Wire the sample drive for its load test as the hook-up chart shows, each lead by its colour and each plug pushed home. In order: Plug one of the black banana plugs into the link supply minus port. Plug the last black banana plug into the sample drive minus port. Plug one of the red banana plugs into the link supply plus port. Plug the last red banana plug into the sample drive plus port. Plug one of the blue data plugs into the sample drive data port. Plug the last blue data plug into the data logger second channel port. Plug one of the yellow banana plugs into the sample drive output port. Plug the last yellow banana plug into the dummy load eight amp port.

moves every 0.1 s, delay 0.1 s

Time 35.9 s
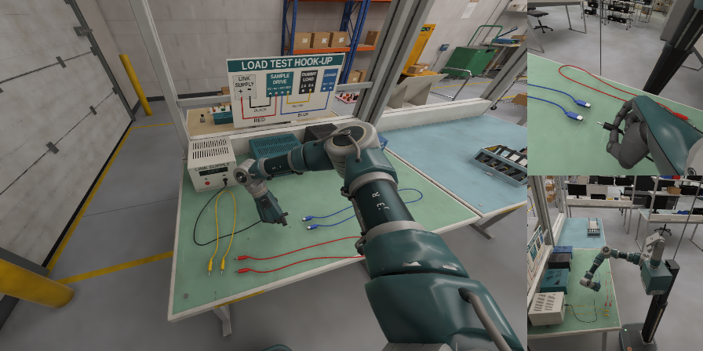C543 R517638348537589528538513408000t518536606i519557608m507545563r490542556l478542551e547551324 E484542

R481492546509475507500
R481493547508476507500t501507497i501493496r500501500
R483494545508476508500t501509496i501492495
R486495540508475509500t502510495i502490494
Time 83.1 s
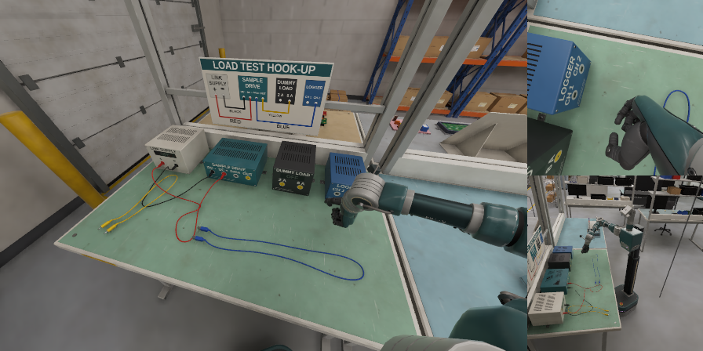C543 R560628346454565560566571474007t517531606i518563608m507543574r490541566l479539560e618557268 E484542

hold
E505500
E526498
E558497
E591495
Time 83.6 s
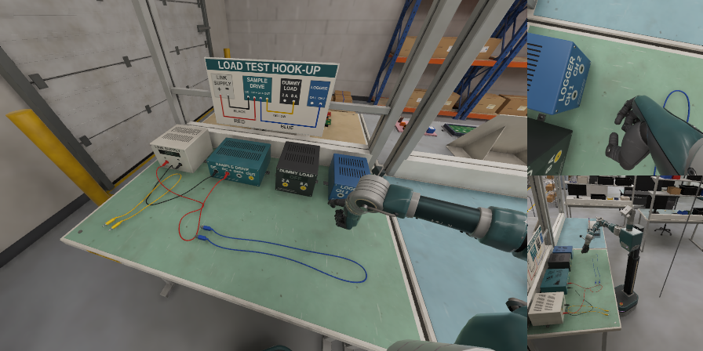C542 R570628341459565564563571468007t517531606i518563608m507543574r490541566l479539560e621557258 E489542

E611494
E612493
E593494
E559496
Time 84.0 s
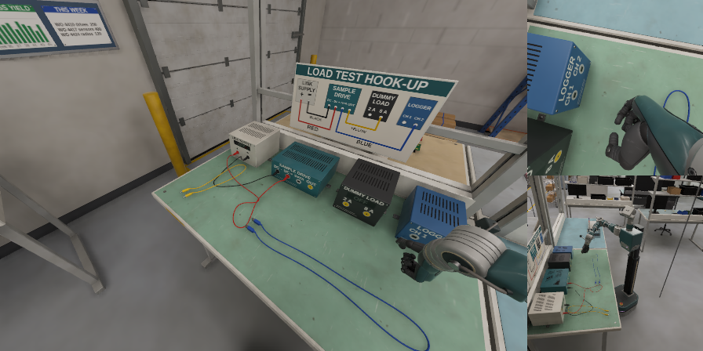C541 R608629305487565575546571447007t517531606i518563608m507543574r490541566l479539560e624558209 E511540

hold
hold
hold
hold
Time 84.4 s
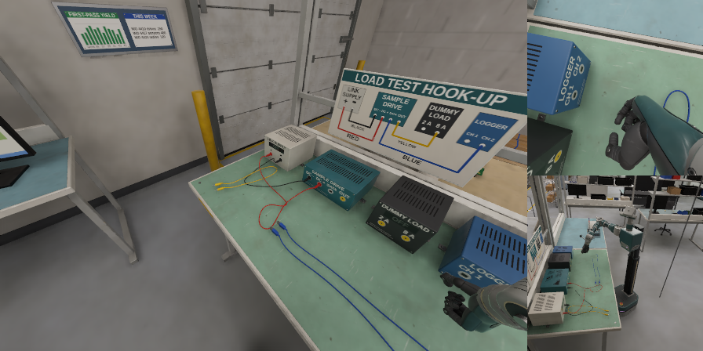C540 R618629288498565576538571440007t517531606i518563608m507543574r490541566l479539560e620558190 E520540

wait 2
R493500502500493500500
R484500506500485499500
R468501513499478498500
R453501520498473497500
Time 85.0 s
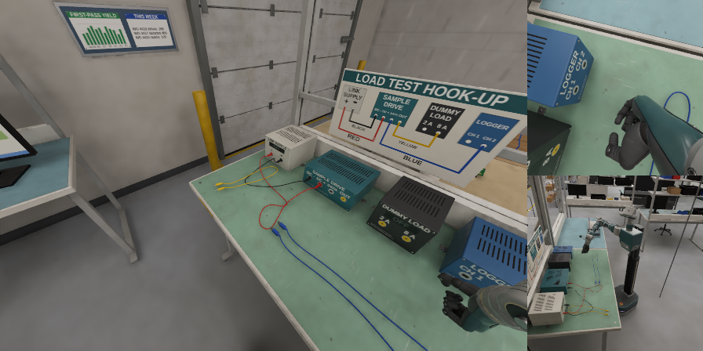C540 R614629289489565575546570446007t517531606i518563608m507543574r490541566l479539560e620558192 E520540

R443502525497473496500
R441502526497475495500
R440503526498477494500
R440502526498478494500
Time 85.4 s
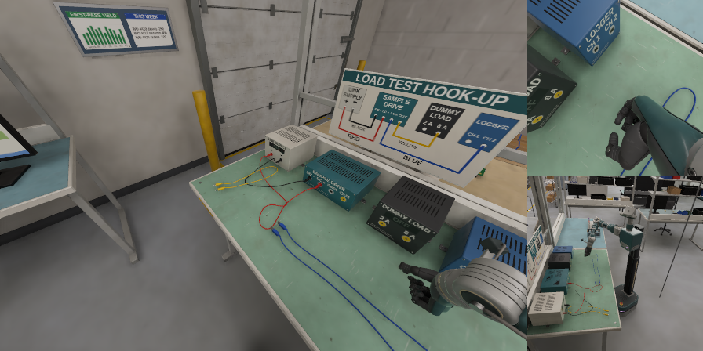C540 R594630298469569565564566461007t517531606i518563608m507543574r490541566l479539560e623557205 E520540

R439502526498479493500
R440502527499479492500
R439502526500478491500
R440502526500478489500
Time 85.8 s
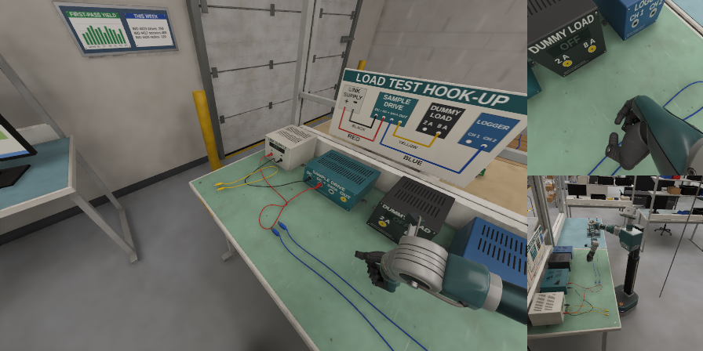C540 R570632308458574552579558482007t517531606i518563608m507543574r490541566l479539560e622557231 E520540

R440502526501478488500
R439502527502478488500
R439502526504478488500
R440502526505478487500
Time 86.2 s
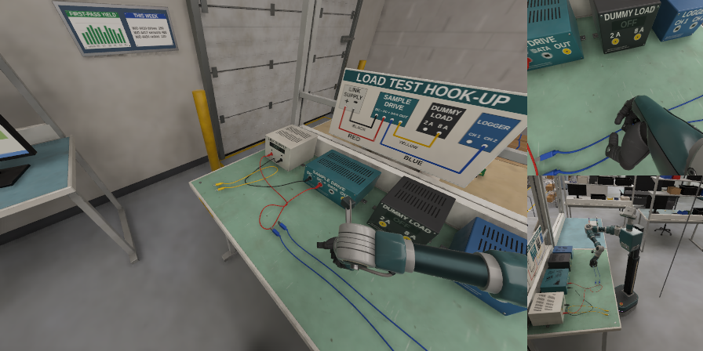C540 R546633319456581539589545509007t517531606i518563608m507543574r490541566l479539560e611559259 E520540

R441505526506478486500
R443507527508477484500
R450513525510476484500
R461518522512477484500e449484534
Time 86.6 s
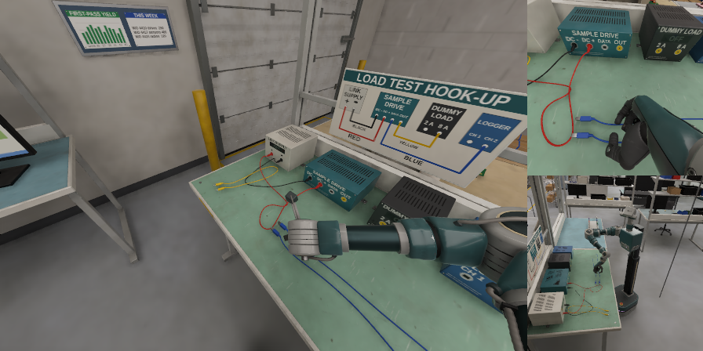C540 R520636331462587532587521545007t517531606i518563608m507543574r490541566l479539560e587561284 E520540

R476521516511481487500
R488518512509486491500e480505510
R497517506504493496500e500522499
R501512503e504518497
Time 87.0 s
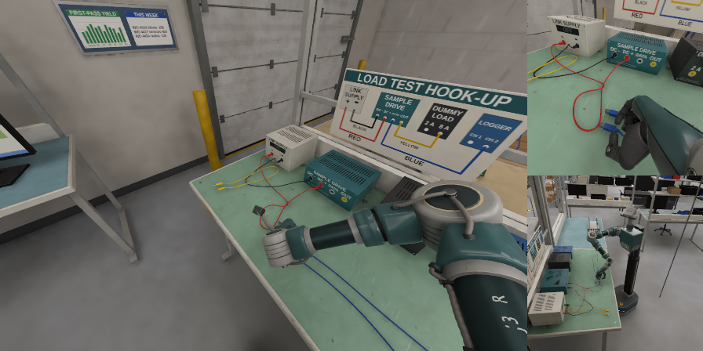C540 R512643337468588534576502565007t517531606i518563608m507543574r490541566l479539560e577559291 E520540

R501506501e502510498
Re501504499
hold
hold
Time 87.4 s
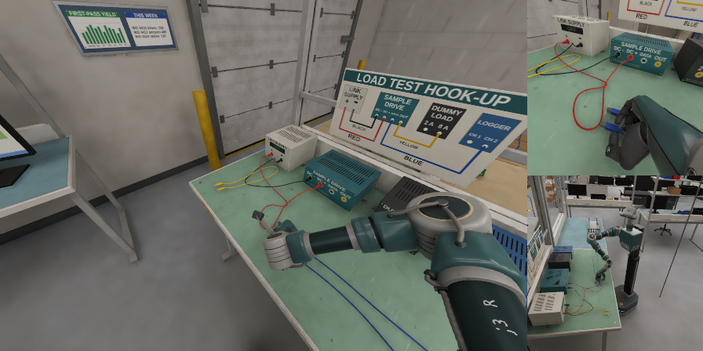C540 R512647339468588535574500567007t517531606i518563608m507543574r490541566l479539560e577564290 E520540

hold
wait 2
R502503502
R504507504
R504510504
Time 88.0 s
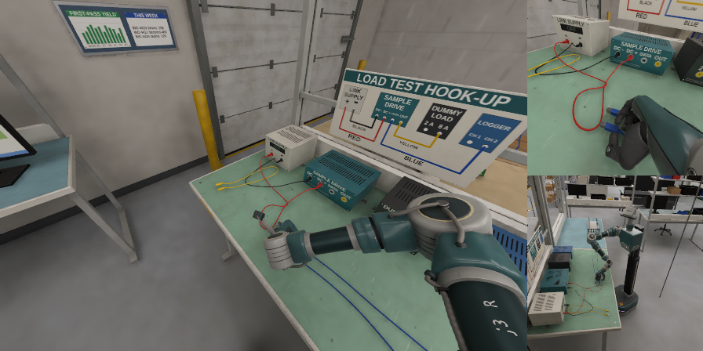C540 R513647339468588535574500567007t517531606i518563608m507543574r490541566l479539560e578564290 E520540

R501510502
R498509499
R495507497
R495507496
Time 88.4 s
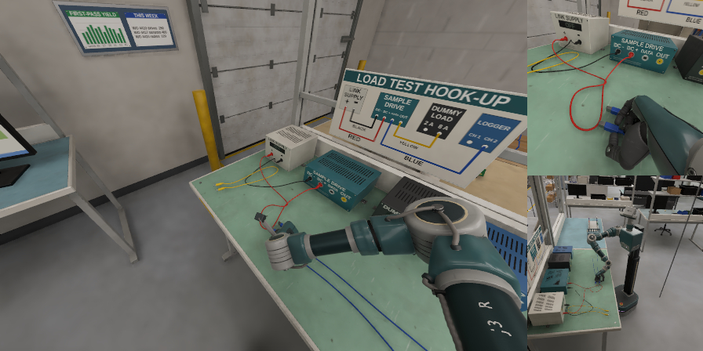C540 R513652340469588535574500567007t517531606i518563608m507543574r490541566l479539560e577567290 E520540

R495505496
R496504496
R496503497
R497504498
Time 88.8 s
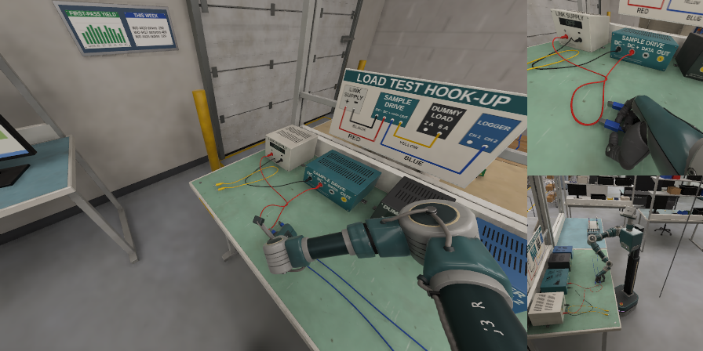C540 R512653339468588535574500567007t517532606i518563608m507543574r490541566l479539560e576568290 E520540

Rt501499501
Rt501498501
hold
Rt500502501i500497500
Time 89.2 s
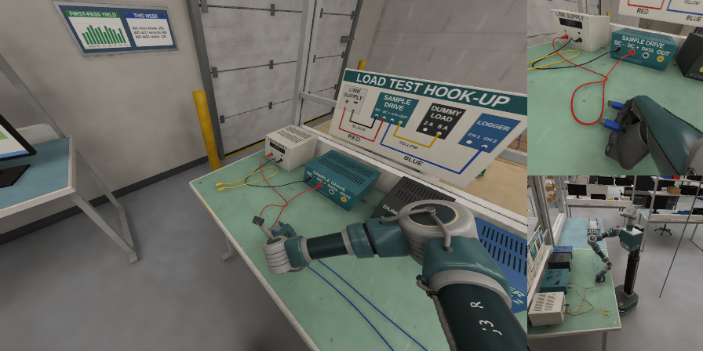C540 R512653339469588535574500567007t518531606i518563607m507543574r490541566l479539560e576568290 E520540

Rt499504501i500496501
R498504498
Rt499503500i500496500
Rt499502500i500495500
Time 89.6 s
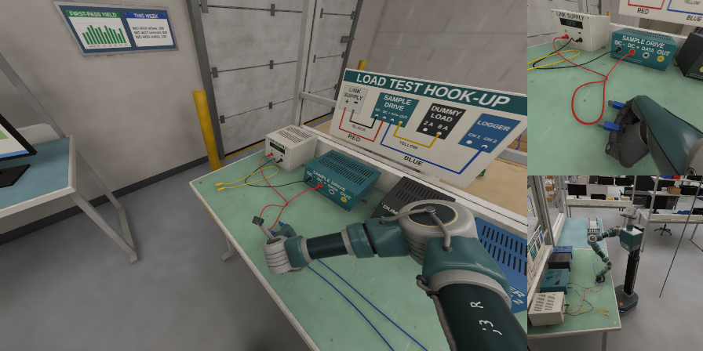C540 R512653339468588535574500567002t518534606i518559608m507543574r490541566l479539560e576568290 E520540

Rt499499500i500499500
Rt500503498i501495498m500500499r500500499l500500499
Rt501510494i502490494m500500497r500500497l501500497
Rt501514492i503487492
R498501498m500500497r500500497l501501497
R498498498t501515493i503486493m500500497r500500497l501501497
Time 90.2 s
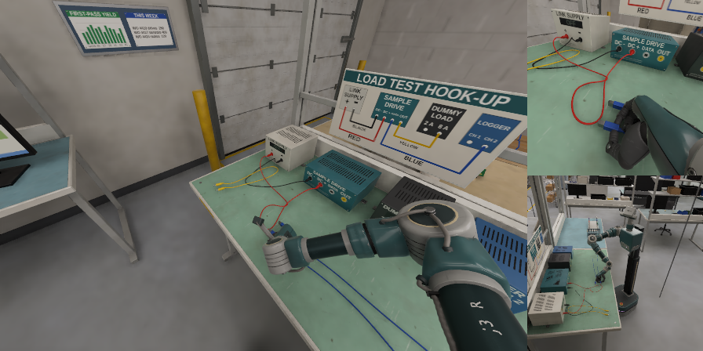C540 R512653339468588535574500567001t519535605i518558607m507544572r490540563l479539557e576568290 E520540

R499492498t501515492m500500497
R499485499t501513493i503487493m500500497r500500497l500500498
R499479500t500508495i502491495m500500497r500500497l500500498
R499478499t499506497i501494497m500500497l500500498
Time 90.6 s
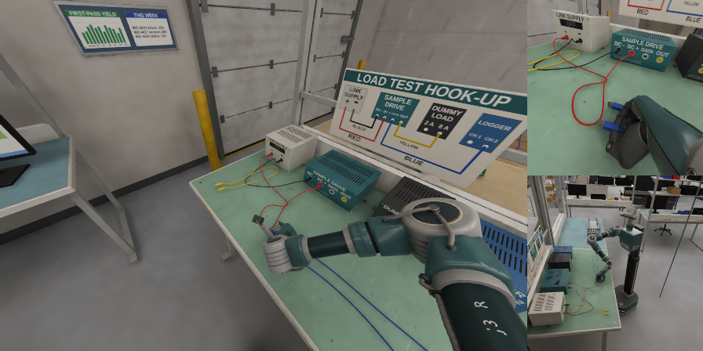C540 R512650338468588535574500567001t519535606i518558608m507544569r490540561l479540555e577566290 E520540

R499481499m500500497r500501497l500501498
R499485499t500506497m500500497l500501498
hold
R499497500
